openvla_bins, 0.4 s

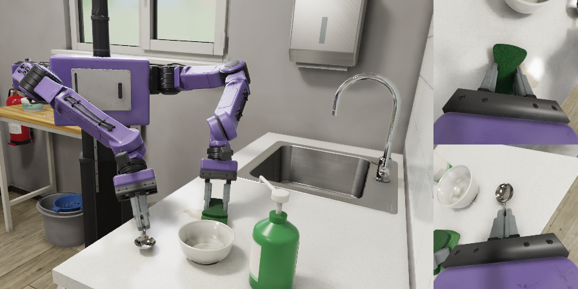R -168 181 799, 28 85 -44, -96 19 -22, 5. L -1 163 898, -7 98 -16, -100 -7 4, 35. Camera 1348, 5 -96 -29

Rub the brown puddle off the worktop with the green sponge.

128 128 128 128 128 128 1 93 122 141 129 129 128 91
